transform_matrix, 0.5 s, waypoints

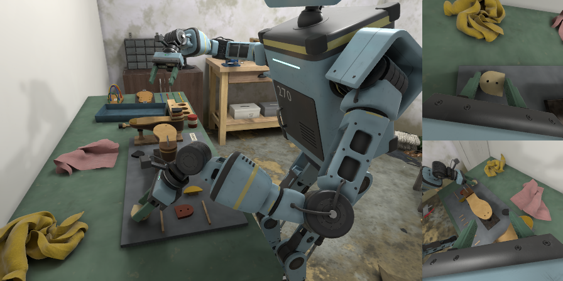R 523 -246 275, 37 65 -66, 87 -49 -1, 71. L 621 197 47, 66 -16 -74, -23 -97 0, 52. Base. Camera 574 749 501, -22 -87 -44, -97 24 1
right matrix: 0.332 0.869 0.366 0.523 0.573 -0.494 0.654 -0.246 0.749 -0.007 -0.662 0.275; gripper: 0.071
left matrix: 0.717 -0.229 0.658 0.621 -0.167 -0.974 -0.156 0.197 0.676 0.002 -0.736 0.047; gripper: 0.052
base: 0.000 0.000 0.000

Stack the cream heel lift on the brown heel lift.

left matrix: 0.730 -0.159 0.665 0.612 -0.114 -0.987 -0.111 0.187 0.674 0.005 -0.739 0.146; gripper: 0.043
